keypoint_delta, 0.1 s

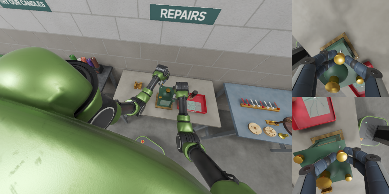R 261 781 427, -2 100 -7, -32 -8 -94, 14, tips 0 -15 144, 12 16 146, -12 17 146. L 161 781 571, -5 100 -5, 74 7 67, 15, tips 0 16 144, 12 -16 146, -12 -15 146. Base. Camera 1018, 0 88 48, 100 0 0

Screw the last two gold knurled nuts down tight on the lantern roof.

R500500500496499487505501512t500509497i500493498m500488495 L501500500489500490510502509t500491497i500508497m500509497 B500500500
